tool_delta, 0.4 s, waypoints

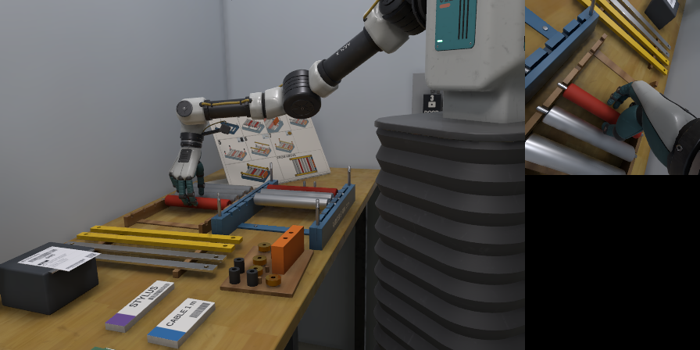R -198 337 1231, 11 96 27, -36 29 -89, 37, tips 15 21 124, 24 73 126, 6 73 125, -10 40 66, -22 39 60. Base. Camera 380, -1 22 97, 100 4 0

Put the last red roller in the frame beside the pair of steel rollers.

R500503511500500500501t500500500i500501500m500501500r500500499l500500500 B500500500
